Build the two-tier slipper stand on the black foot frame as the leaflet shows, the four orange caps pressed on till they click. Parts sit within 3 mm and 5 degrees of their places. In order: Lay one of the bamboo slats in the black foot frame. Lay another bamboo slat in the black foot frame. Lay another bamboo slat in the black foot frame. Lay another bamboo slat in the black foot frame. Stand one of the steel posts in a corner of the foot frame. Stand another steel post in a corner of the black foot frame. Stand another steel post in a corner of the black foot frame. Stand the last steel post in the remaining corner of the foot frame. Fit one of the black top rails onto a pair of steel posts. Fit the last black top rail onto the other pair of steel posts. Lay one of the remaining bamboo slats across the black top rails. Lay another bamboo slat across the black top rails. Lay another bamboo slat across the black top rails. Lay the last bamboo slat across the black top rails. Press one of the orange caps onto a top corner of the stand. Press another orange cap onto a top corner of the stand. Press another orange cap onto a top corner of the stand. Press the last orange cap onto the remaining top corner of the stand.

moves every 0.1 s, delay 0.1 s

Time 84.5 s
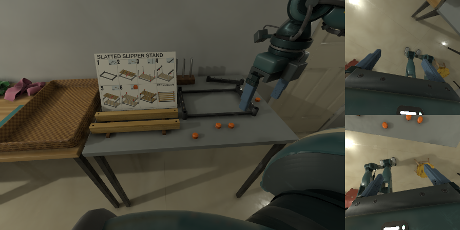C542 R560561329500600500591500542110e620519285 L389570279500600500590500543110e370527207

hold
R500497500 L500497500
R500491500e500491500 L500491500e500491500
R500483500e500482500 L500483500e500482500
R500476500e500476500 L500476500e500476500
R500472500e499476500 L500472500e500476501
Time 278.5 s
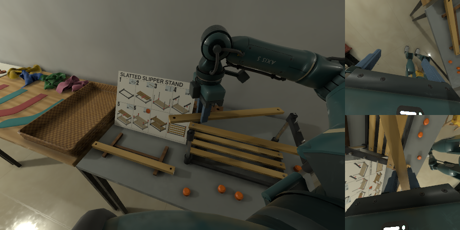C542 R527581338500600500512501401027e599542318 L389569279500600500590500543110e370527207

R526513521500519499500
R528515522500519499500
R529517522500519500500
R527517521501517500500
R523517518501513500500
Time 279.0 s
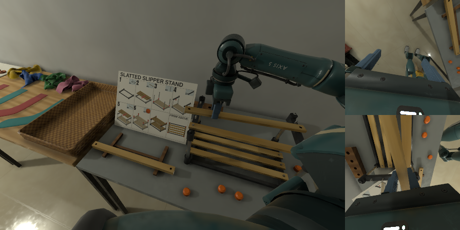C542 R541589349499600500477500403027e607544311 L389569279500600500590500543110e370527207

R515516512500508499500
R507515505500504499500
R502511502
R500508500500501501500
R499504500
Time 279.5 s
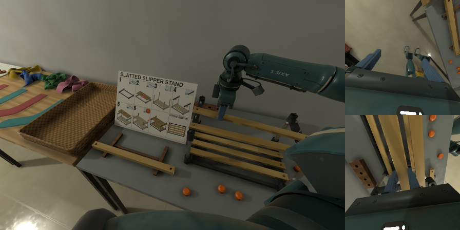C542 R547596353501600500467501406027e608545310 L389569279500600500590500543110e370527207

hold
R499500500
hold
hold
R500506499501500501500
R500512499
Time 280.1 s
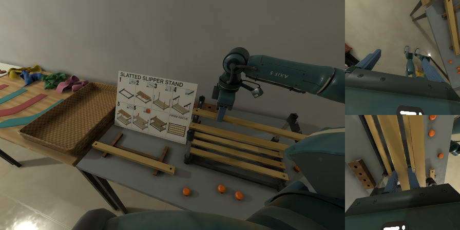C542 R546598353500600500466500406027e608545310 L389569279500600500590500543110e370527207

R500514499501501501500
R500513500
R500512500
R500510500
hold
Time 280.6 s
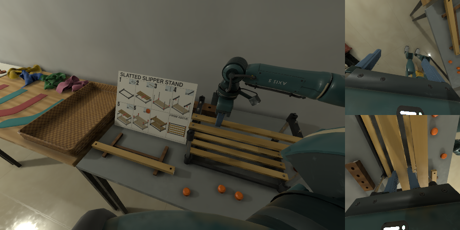C542 R546604353500600501466501406027e609546309 L389569279500600500590500543110e370527207

hold
R500502500
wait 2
R500502499500500500513
hold
R500501500
hold
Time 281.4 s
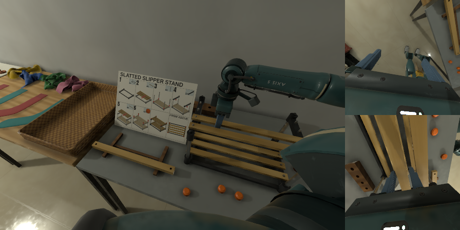C542 R546604352500600501466501406040e609546309 L389569279500600500590500543110e370527207

R500495500
R500487500
R500478501500500500506
R500472501
R500472500
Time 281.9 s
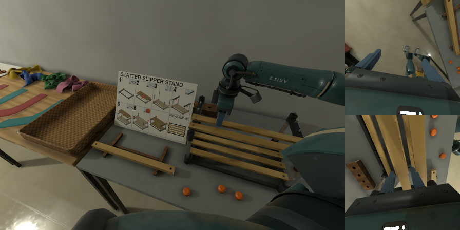C542 R546598353500600501466501406046e609545309 L389569279500600500590500543110e370527207

R500476500
R500484500
hold
hold
hold
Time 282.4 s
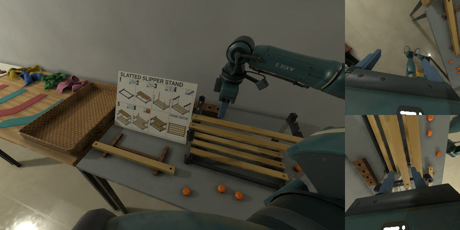C542 R546589353500600501466501406046e608544310 L389569279500600500590500543110e370527207

hold
B501501500
B504505500
R500500500 B510513501
B516521501
B519526501
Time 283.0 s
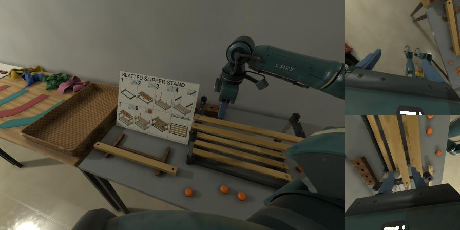C542 R546589353499600501466501406046e610544309 L389569279500600500590500543110e372527207

B519524501
B514518501
B507508500
hold
hold
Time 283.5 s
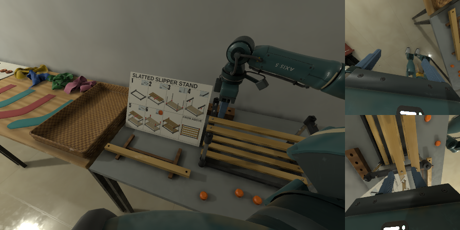C542 R547589353500600501466501406046e609544309 L389570279500600500590500543110e371527207

hold
hold
hold
hold
hold
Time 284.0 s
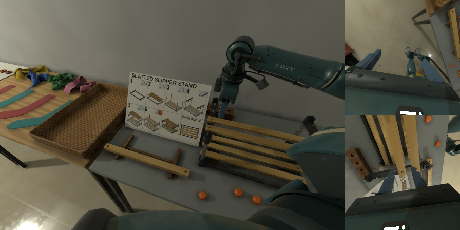C542 R546589353500600501466501406046e608544309 L389569279500600500590500543110e370527207

R489502499
R475505498
R461510498
R453513498
R448516497
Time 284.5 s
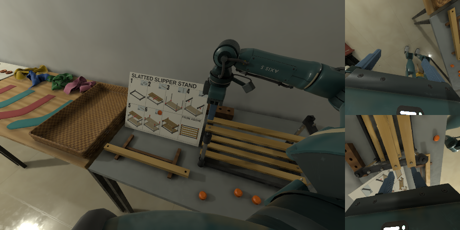C542 R529594352500600501466501406046e599547318 L389569279500600500590500543110e370527207

R448518496
R448520497499499500500
R448521497
R448522497e456510518
R449522496
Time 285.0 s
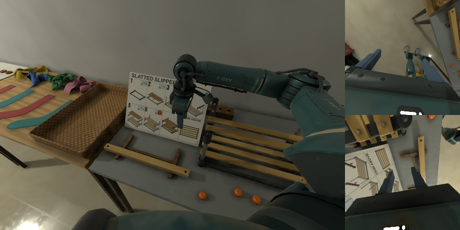C542 R505603350500600500466500406046e577553330 L389569279500600500590500543110e370527207

R449521497
R448521496
R448521496
R448520496
R448519496
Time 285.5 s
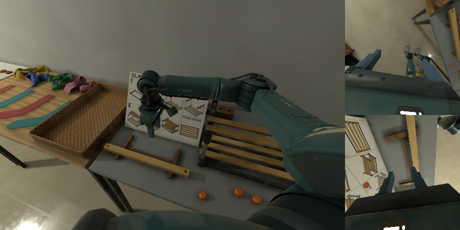C542 R478614348501600500466500406046e552559334 L389569279500600500590500543110e370527207

R447519496
R447519496
R448519496
R455518496
R464516497
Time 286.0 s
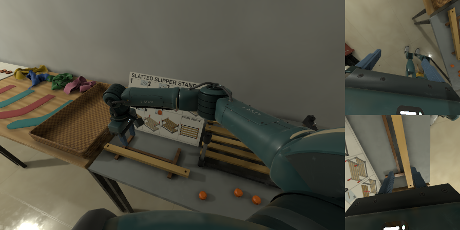C542 R452624346501600500466500406046e524563328 L389569279500600500590500543110e370527207

R478514499
R489513500500501501500
R497511501
R500509500
hold
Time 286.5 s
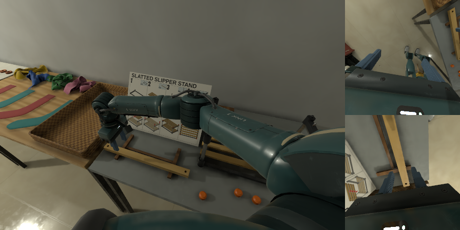C542 R445630346500600499466500406046e517565324 L389569279500600500590500543110e370527207

hold
hold
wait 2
R500510502
R501521503501500500500
R501528503
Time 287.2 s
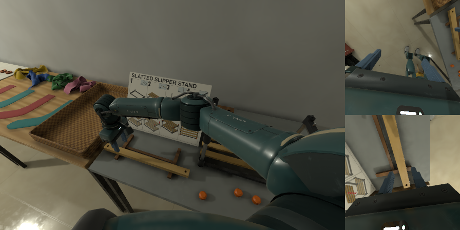C542 R446635346500600500465500406046e516567323 L389569279500600500590500543110e370527207

R501527502
R500524502
R500519501
R500510500
hold
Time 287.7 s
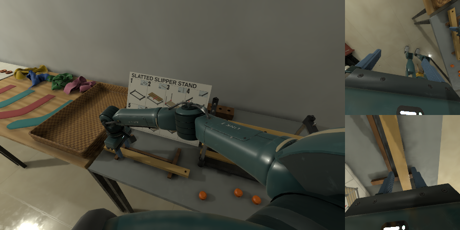C542 R446645347500600500466500406046e514571320 L389569279500600500590500543110e370527207

hold
R500501500500500500470
hold
R500500500
hold
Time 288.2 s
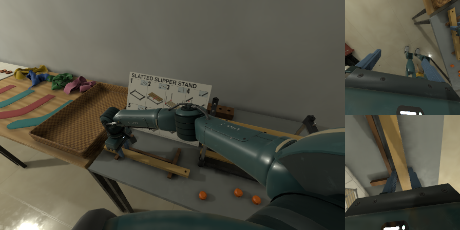C542 R446646347500600500466500406027e514571320 L389569279500600500590500543110e370527207

hold
hold
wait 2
R500491500
R501482500
R506478499
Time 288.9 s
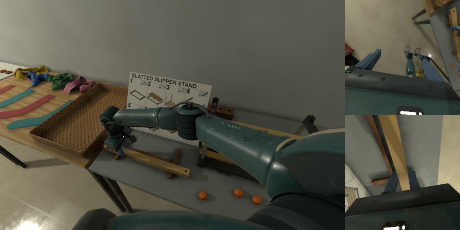C542 R446642347500600501466501406027e515570321 L389569279500600500590500543110e370527207

R512479496
R523474494500501500500
R531467492499502500500
R537461492499503499500
R539460490499503499500
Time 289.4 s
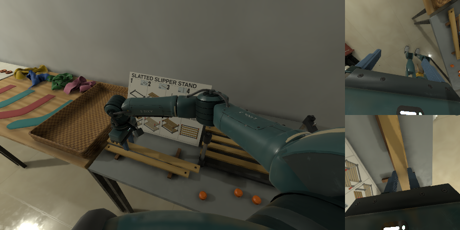C542 R458627344499600501463501407027e532565330 L389569279500600500590500543110e370527207

R540459490
R541459490499502499500
R541459492499503499500
R542461493499503499500
R543463495
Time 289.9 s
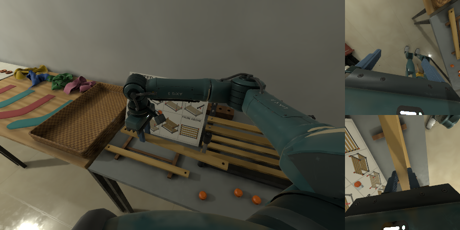C542 R479606340499600501459501409027e555556334 L389569279500600500590500543110e370527207

R545465497499502499500
R548469501
R550474504
R553480509
R554486512500499500500
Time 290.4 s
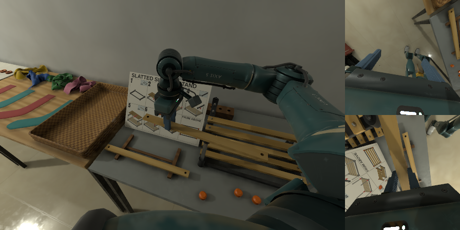C542 R507591341500600500458500409027e578549330 L389569279500600500590500543110e370527207

R554491515
R553495517500498499500
R553498519499498499500
R554501519500498499500
R554502520500498500500
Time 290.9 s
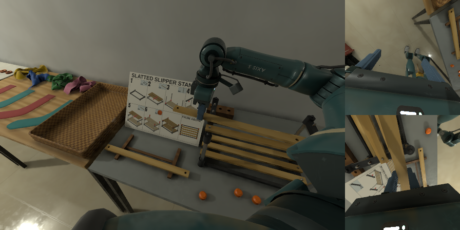C542 R535589350500600501461500408027e600546317 L389569279500600500590500543110e370527207

R554503520500497499500
R553504520500497499500
R551505519
R546505517500498500500
R537506513500498500500
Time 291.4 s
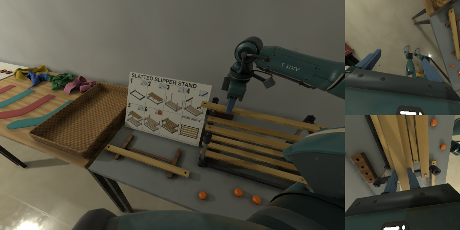C542 R559592359499600500465500406027e612544305 L389569279500600500590500543110e370527207

R523509508
R511511504
R503510501
R501508500
hold
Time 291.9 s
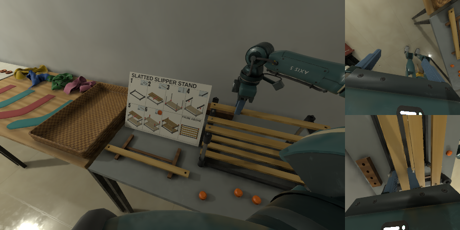C542 R566597361500600500466500406027e614543302 L389569279500600500590500543110e370527207

R500501500
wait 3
R499505500500499499500
R499510500
R500513499501499500500
R500512499
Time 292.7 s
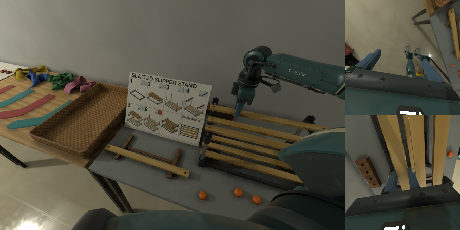C542 R565599361500600500467500406027e614544303 L389569279500600500590500543110e370527207

R500511500500500500500
R500510500
hold
R500501500
R500500500
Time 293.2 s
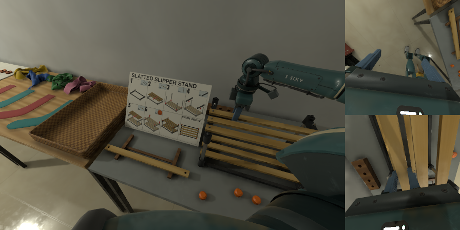C542 R566604361500600501467501406027e614544303 L389569279500600500590500543110e370527207

hold
hold
R500500500500500500513
hold
hold
hold
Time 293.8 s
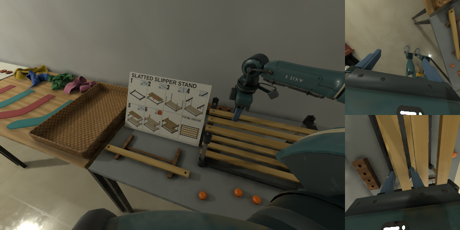C542 R566604361500600501467501406040e614544303 L389569279500600500590500543110e370527207

R500495500
R500486500
R497481499500500500506
R490483498
R478486496500501500500
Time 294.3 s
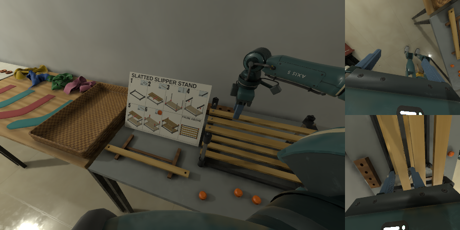C542 R564598361500600501467501406046e613544303 L389569279500600500590500543110e370527207

R464486494
R453487492e482501523
R447490490e475503527
R445495490e472505528
R445502489
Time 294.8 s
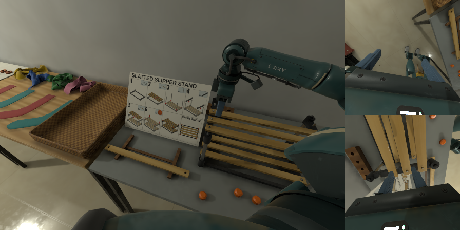C542 R540592356500600501466501406046e603546315 L389569279500600500590500543110e370527207

R445506490
R446510491
R446515491
R447518492
R447520493
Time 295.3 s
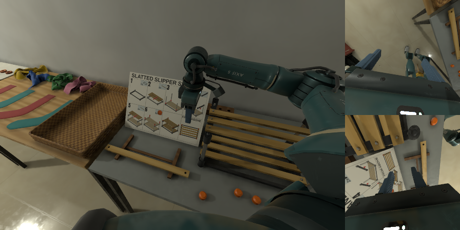C542 R512598352500600501466501406046e583552328 L389569279500600500590500543110e370527207

R448522493
R449523493
R449524494
R449524494500500500500
R449525494
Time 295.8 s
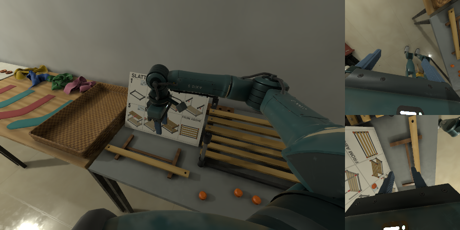C542 R485610349500600500466501406046e559559333 L389569279500600500590500543110e370527207

R450525494
R449524495
R449524496
R449524496
R453523496
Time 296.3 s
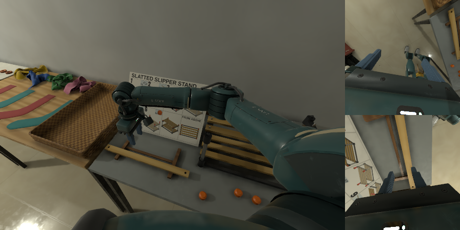C542 R459623346501600500466500406046e532564330 L389569279500600500590500543110e370527207

R459520497
R471517498
R484515500
R494513501
R499510501
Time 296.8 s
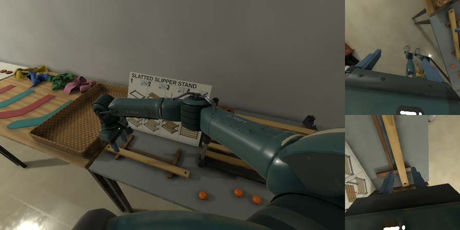C542 R446632345501600500466501406046e517567324 L389569279500600500590500543110e370527207

R500506500
R500503500
hold
hold
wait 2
R501509502
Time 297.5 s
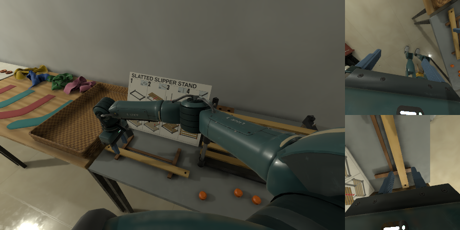C542 R446634345501600500466501406046e517568323 L389569279500600500590500543110e370527207

R502520504
R502527505499500501500
R501527505
R500524504
R500519501
